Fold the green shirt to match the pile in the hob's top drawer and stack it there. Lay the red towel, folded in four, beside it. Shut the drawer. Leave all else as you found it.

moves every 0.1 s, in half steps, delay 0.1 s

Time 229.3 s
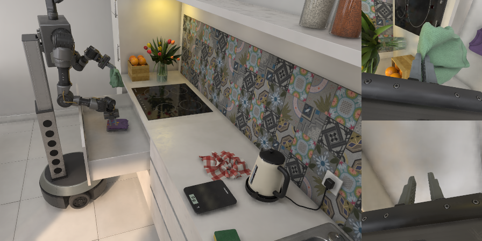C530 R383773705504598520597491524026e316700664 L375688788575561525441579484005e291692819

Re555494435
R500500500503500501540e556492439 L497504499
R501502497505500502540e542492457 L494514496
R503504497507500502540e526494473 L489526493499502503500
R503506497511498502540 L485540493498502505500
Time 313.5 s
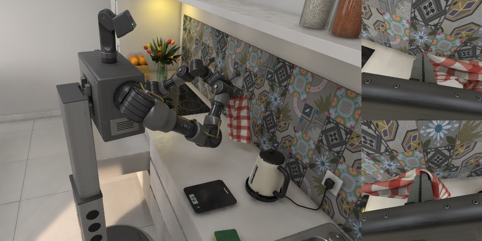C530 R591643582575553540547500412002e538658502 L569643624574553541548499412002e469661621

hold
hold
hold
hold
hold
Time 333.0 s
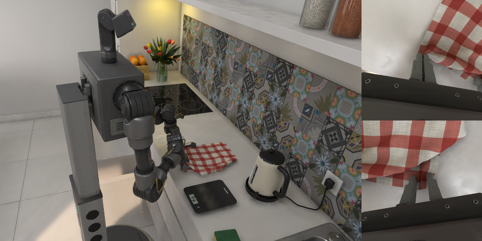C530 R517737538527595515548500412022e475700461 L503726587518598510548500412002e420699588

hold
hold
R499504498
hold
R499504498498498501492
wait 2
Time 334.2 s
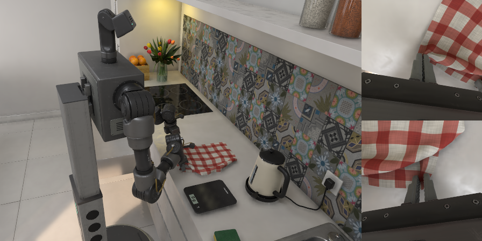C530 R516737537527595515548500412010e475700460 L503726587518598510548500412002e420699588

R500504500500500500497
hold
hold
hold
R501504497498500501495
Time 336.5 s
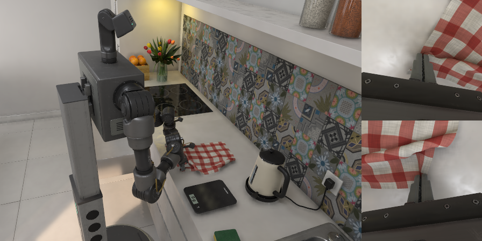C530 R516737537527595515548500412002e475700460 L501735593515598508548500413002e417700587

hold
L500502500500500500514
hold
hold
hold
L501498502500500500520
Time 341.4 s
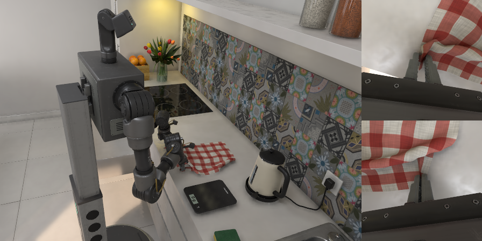C530 R516737537527595515548500412002e475700460 L493737586516598509550500414014e409701588

hold
hold
hold
L500504500501500502497
hold
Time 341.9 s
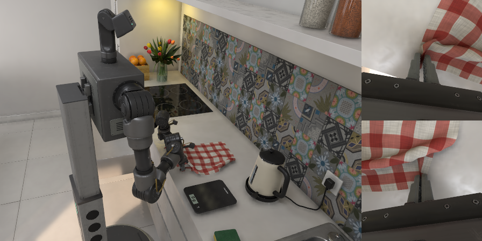C530 R516737537527595515548500412002e475700460 L493737586516598509551500414004e409701589

L499504503500500500504
hold
L499504503500500500495
hold
hold
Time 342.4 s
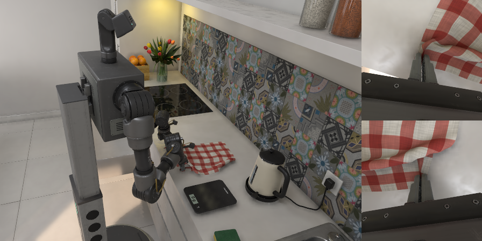C530 R516737537527595515548500412002e475700460 L493737586516598509551500414003e409701589

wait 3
R511490502501500497500 L504490505504500494500
R522474509 L511472507508502488500
R536454517504500494500e492502537 L519450512512504481500
R542440521505500490500e499500543 L525438516514504475500
R549430522507500485500e524498531 L530430519516504473500
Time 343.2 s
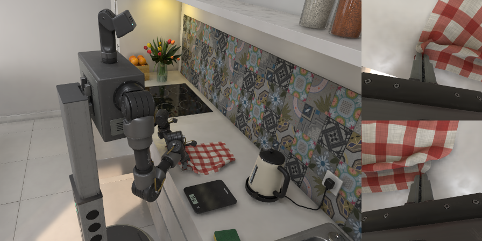C530 R519733539528594517549501413002e473701464 L495733587523596513550500413003e409700594

R552430526508502482500e542496521 L535428521514502475500
R555430527509500479500 L543428525513500478500
R555430527511500477500 L548428527513500478500
R555430527513500476500 L553428529513500476500
R553428527513500476500 L555426533514500475500
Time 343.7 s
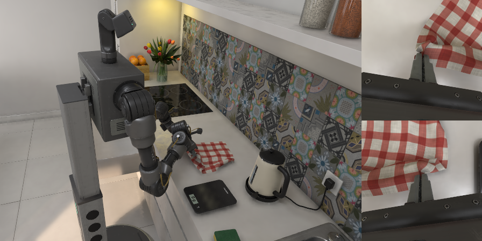C530 R531716545542588523548500413002e483700470 L504716591542588524548500412003e416696610

R550426526513500476500 L555424533513500476500
R546428526513500478500 L550424531513500478500
R540426522513500478500 L543422525513500478500
R534424517511500479500 L537420520513500478500
R529420515511500479500e548478514 L530420519511500479500
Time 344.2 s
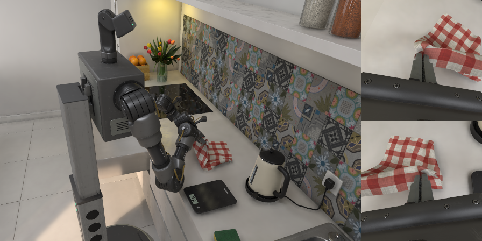C530 R543698552558575532548500412002e499695471 L516698598558575532548500412003e428688623

R526416514511500479500e542480521 L527416516511500479500
R524416513509500479500 L523414515512500481500
R524412513509500479500 L523412515512500481500
R521412511509500479500 L521412511510500481500
R518412508511500479500 L519412510511500479500
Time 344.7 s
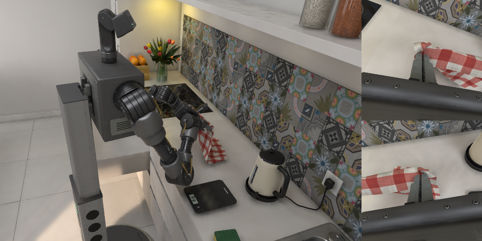C530 R549678555570561538548500412002e509690476 L523678602570561538548501412003e437679631

R515412507512500481500 L514410508512500481500
R512412504510500481500 L511410507510500481500
R508412504509500484500 L506412504509500484500
R503410501509502484500 L503412503509500484500
R501410502507500485500 L501412502510500486500
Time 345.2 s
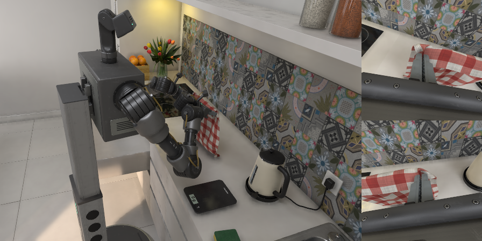C530 R552657557578545543549500413002e517685483 L527656604578545543548500412003e446671634

R502414499505502485500 L502414499508500486500
R502420499506500487500 L500420500506498487500
R499428498507500489500 L500428500505498490500
R499442498505500492500 L500442500505500492500
R499456498 L499456498504500494500
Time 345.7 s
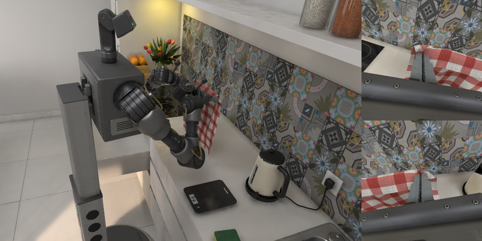C530 R553637557582534546549500413002e521679493 L527636604582534545548500412003e455665633

R500476500501500497500 L497476499
L498490501
hold
hold
hold
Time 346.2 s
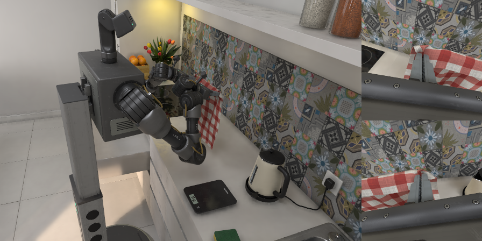C530 R552631557583532546549500413002e522677496 L527631604583531546548501412003e458663633

hold
hold
hold
hold
L500500500
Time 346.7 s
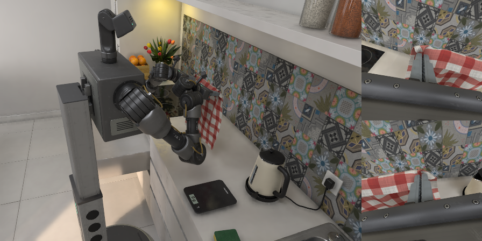C530 R553631557583532546549500413002e522677496 L527631604583531546548501412003e458663633

hold
hold
hold
hold
hold
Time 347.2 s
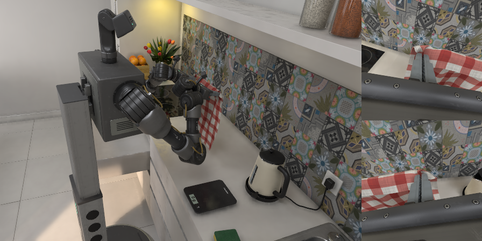C530 R553631557583532546549500413002e522677496 L527631604583531546548501412003e458663633

hold
hold
hold
hold
hold
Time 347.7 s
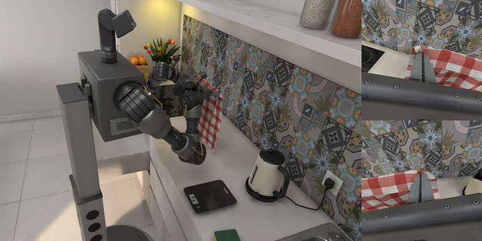C530 R553631557583532546549500413002e522677496 L527631604583531546548501412003e458663633

hold
hold
hold
hold
hold
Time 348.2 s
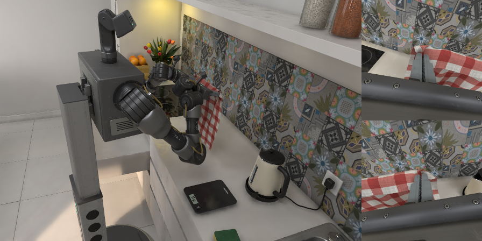C530 R553631557583532546549500413002e522677496 L527631604583531546548501412003e458663633

hold
hold
hold
hold
hold
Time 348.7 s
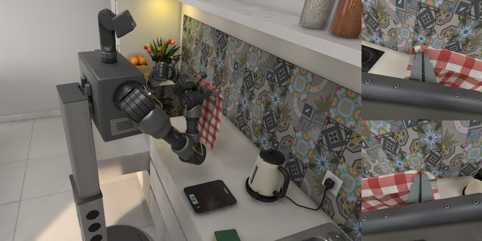C530 R553631557583532546549500413002e522677496 L527631604583531546548501412003e458663633

hold
R500514500498502501500 L500514500499500503500
R502528499497502503500 L501530502498500505500
R504546500496502508500 L503548503496500508500
R505554502495500510500 L506554504495500508500
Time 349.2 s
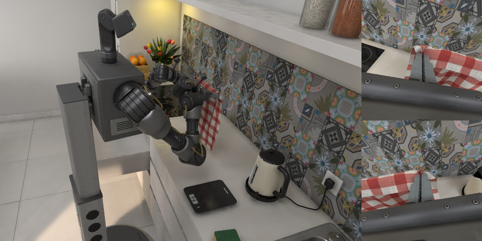C530 R553634557583533545548500412002e522678495 L527634604583533546548501412003e457664633

R508560504493500511500 L508558505493500509500
R510556505493500509500 L512556508493500511500
R515552507495500510500 L515552512493500511500
R521548509495500510500 L520548514493500511500
R528544513495500510500 L525544516495500510500
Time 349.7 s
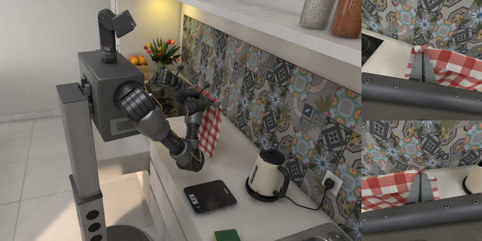C530 R555648558580542544548500412002e520682489 L530648606579543543548500412003e451669633

R533542515493500509500 L530542519495500510500
R539538520493500511500 L536540523495500510500
R544536522493502511500 L541538525495500510500
R547536523495502510500 L546536526495498510500
R548534525495500508500 L546534528495498510500
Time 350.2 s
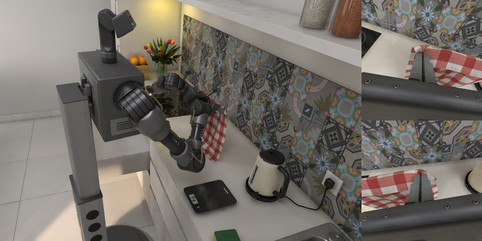C530 R564657563576551541548500412002e520681487 L538658611575551541548500412003e449673630

R549536524495500510500 L548536527495500510500
R549534524493500511500 L548536527495500508500
R549534522495500510500 L546536526495500508500
R545534524495500508500 L544534526495500510500
R544538522495500508500 L541536525495500510500
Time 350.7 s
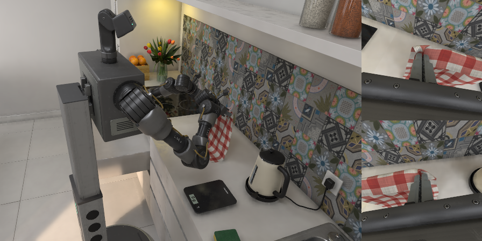C530 R576666569571559539548500412002e525678489 L550667617571559538548500412003e451675624

R546538521495500508500 L543538525495498508500
R549540522495500508500 L546540526496498508500
R549540524495500508500 L548540527496500508500
R552540526495500508500e533462509 L550540531496500508500
R553542527496500508500 L550542531495500508500
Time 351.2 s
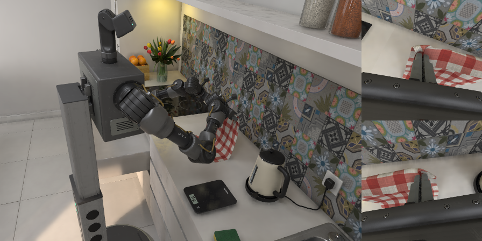C530 R587676575566566536548500412002e531671490 L561676623566566536548500412003e456674620

R552540526496500508500 L549540529496500508500
R547540523496500508500 L546538526496500508500
R531522514 L528524517498500505500
R515508505 L512508510
hold
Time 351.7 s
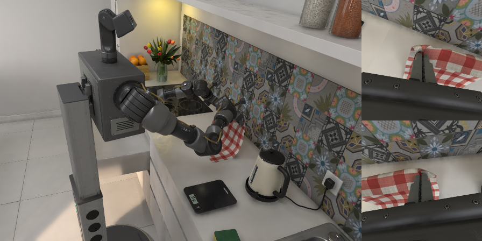C530 R597685581562570534548500412002e537663493 L571685628562571534548500412003e463670617

hold
hold
R501500497498502501500
hold
R510508503497500503500 L507508506501498502500
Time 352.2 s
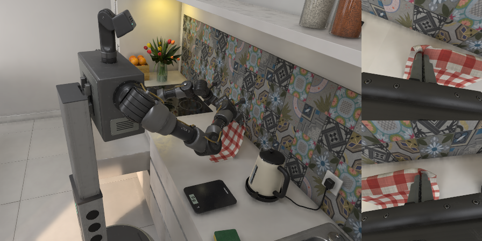C530 R597685581562571534548500412002e537663493 L571685628562571533548500412003e463669617

R519522510496500506500 L518520515500498504500
R526532514494500507500 L526530518496500508500
R528536513495502508500 L526534518495500510500
R520534508495502508500 L517534511495500510500
R508530504495500508500 L505530507497498510500
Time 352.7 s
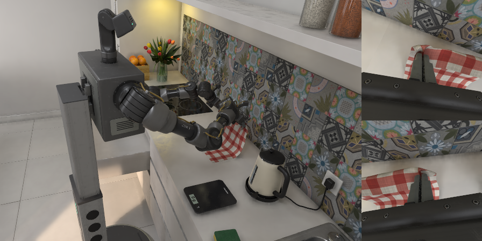C530 R602691584558575531548500412002e538660498 L576691631558575532548500412003e467666616

R486524492495500508500 L485526495497498510500
R467522480495500508500 L465522485495500510500
R450522469493500509500 L448522474495500510500
R443522466493500509500 L440522469495500510500
R443522466493500511500 L440524469495498510500
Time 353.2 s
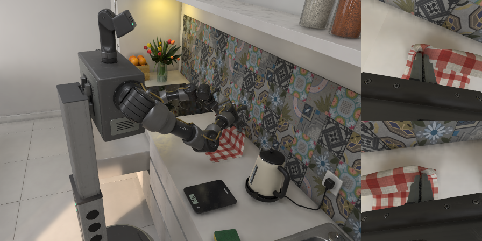C530 R595698580552581528548500412002e535663499 L570698627552580529548500412003e466669613

R445526467492502512500e465538498 L443526472494498513500
R448530470492502512500 L448530474494500513500
R454532472492502512500 L451534476492500514500
R454536474492500514500 L451536478492500514500
R454536474492500514500 L453538477495498515500
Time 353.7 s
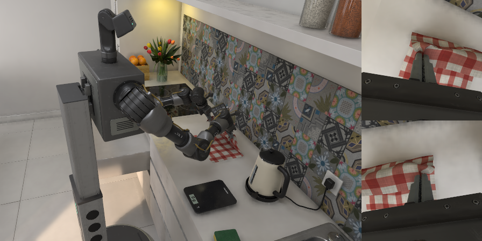C530 R583705573544587524548500412002e526673498 L557705621544587524548499412003e459678607

R454540474490500514500 L453538477495498515500
R458540473490500514500 L456540478493500515500
R459542475490500514500 L456542478491500516500
R461544476490502514500 L458544479492500518500
R465542479490502514500 L461544482494500517500
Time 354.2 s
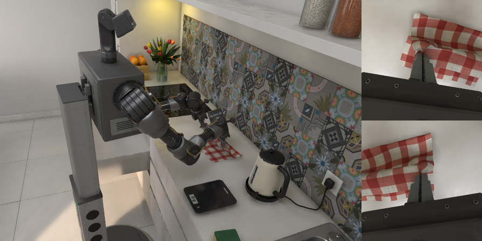C530 R572714568533593518548500412002e516680500 L546714615533592518548500412003e454683600

R467542480490500514500 L467542485493500515500
R473534484492500512500 L474536486494500513500
R480528486493500509500 L479528491495500510500
R488516492496500506500 L485516495
L493506498499498503500
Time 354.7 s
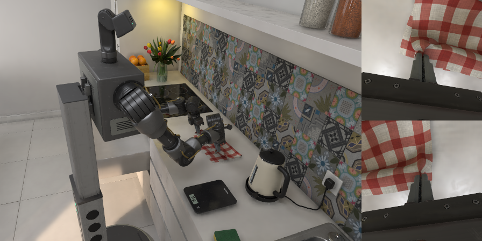C530 R565723564524596512548500412002e510683502 L540723611523596513548500412003e452686596

R499502498
hold
L499500503
R499500498
R494504500498502501500 L498506505501502502500
R488512502497504503500 L495512510500506504500
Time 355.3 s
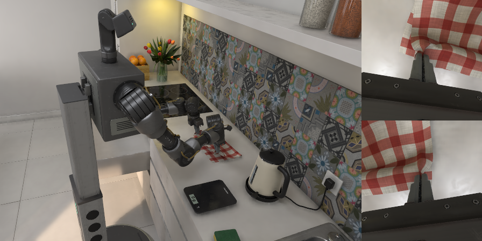C530 R565724564523597512548500412002e509683502 L539724611523597513549500413003e452686595

R482522504498508505500 L494520513498508505500
R479528506498508505500 L495526515498508505500
R480532503498510505500 L497532514498510507500
R484532504498508505500 L498532511498510507500
R491532503498508505500 L499532509498508505500
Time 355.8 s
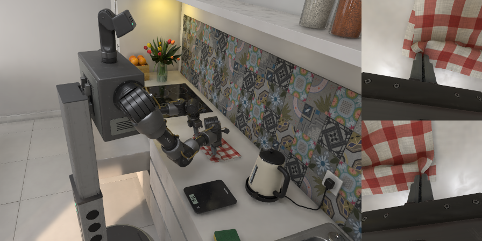C530 R560730565519598509542500409002e509683501 L538730614519598509542500409003e452686596

R494530502498506505500 L500528506498506505500
R498524501497506503500 L500524506
R497518499 L501516504499504503500
R499508498498502501500 L499510503
R499504498
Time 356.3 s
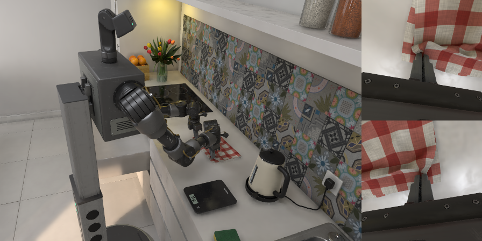C530 R559736565516598506538499408002e510683501 L538736615516598507538500408003e454684598

hold
hold
R502496499 L501498502
R503486501502500495500 L501484502503500497500
R505472502504500492500 L505468502505500492500
R508458504505500485500 L508448504508500486500
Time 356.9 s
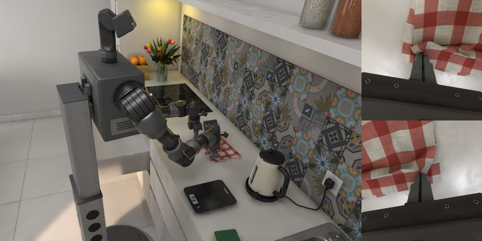C530 R559735565518598507538500408002e510683501 L539735615518598507538500408003e454684598

R513446506508500482500 L512436504509500484500
R515442507509500479500 L517430506508500482500
R521438509509500479500 L520432508508500480500
R523438511508500480500 L524432508509500479500
R528438513508500480500 L527434509509500479500
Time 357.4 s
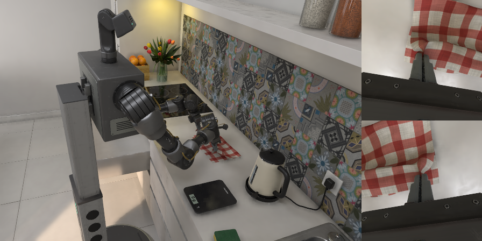C530 R563722567532594514538500408002e509685498 L542719616532594514539500408003e452686598

R533436514508500480500 L535430513508500480500
R538436516508500480500e538478499 L538432516508500480500
R542438514508500482500 L542434516508500482500
R545442518508500482500 L543440518508502482500
R547448519508500482500 L548444521508502480500
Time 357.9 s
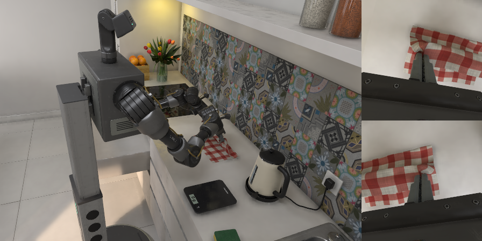C530 R571706571547586520539500408002e516681497 L551703619546586520539501408003e454684601

R548454521508500480500 L548454521508500480500
R553458521508500480500 L553458521508500480500
R558464523506500483500 L558462523508500482500e521466546
R565466525507500485500 L565468525508502482500e526460546
R568472528509500484500 L566472529506500483500
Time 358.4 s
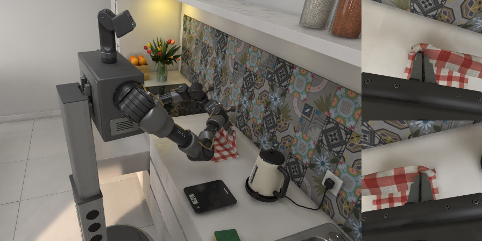C530 R584696576559577524538500408002e530671493 L564692625559577526539501408003e459677610

R565482527507500485500 L565484527505500485500
R563494526506500487500 L563496526506500487500
R563510526503500490500 L563518526505502490500
R564524528504500494500 L564538528
R558532525502500495500 L558550525500500496500
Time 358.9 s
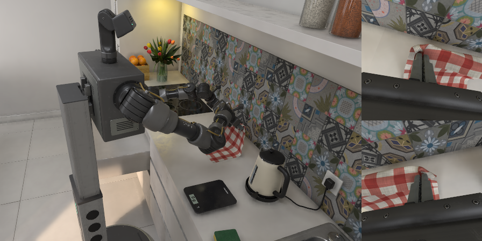C530 R600694582567569527538500407002e541658494 L580692631567569528538501408003e466668617

R548532521e505472532 L546550521
R524524508498500501500 L522536509500500500500
R497510499498500505500 L497518497498500505500
R461504487496500512500 L464506483495500510500
R438500476495500515500 L439500473495500515500
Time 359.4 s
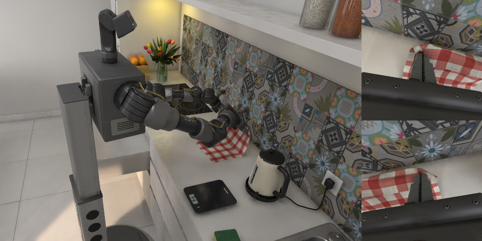C530 R607700585567569527538500407002e542653500 L586700634566570528539500408003e473661615

R421500470493500515500 L422500469494500517500
R417500467493500515500 L417500467494500517500
R422504467492500518500 L422504467494500517500
R429510469492500518500 L427510469494500517500
R435520473492500518500e450546514 L435520473492500518500
